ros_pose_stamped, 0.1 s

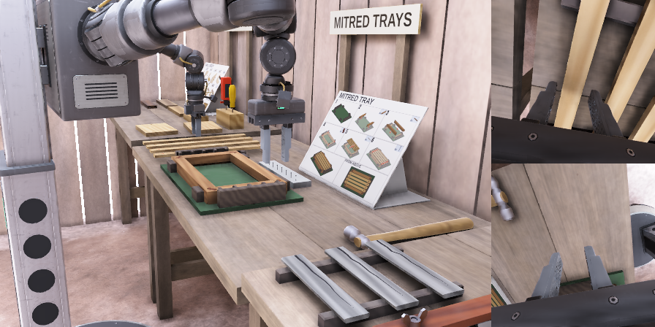R 344 -430 187, 0 0 -100, -99 16 0, 32. L 552 513 54, 0 0 -100, -12 -99 0, 45. Base. Camera -176 -1259 434, 46 85 -26, 88 -47 0
right_pose: {position: {x: 0.3438, y: -0.4303, z: 0.1872}, orientation: {x: -0.649, y: 0.760, z: -0.002, w: 0.001}}
right_gripper: {position: 0.0320}
left_pose: {position: {x: 0.5518, y: 0.5128, z: 0.0536}, orientation: {x: 0.998, y: -0.059, z: 0.001, w: 0.000}}
left_gripper: {position: 0.0445}
base: {forward: 0.0000, left: 0.0000, turn_left: 0.000}

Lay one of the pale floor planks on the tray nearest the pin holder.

right_pose: {position: {x: 0.3440, y: -0.4305, z: 0.1869}, orientation: {x: -0.649, y: 0.760, z: -0.002, w: 0.001}}
left_pose: {position: {x: 0.5497, y: 0.5129, z: 0.0365}, orientation: {x: 0.998, y: -0.058, z: 0.001, w: 0.001}}
base: {forward: -0.0001, left: 0.0000, turn_left: 0.000}
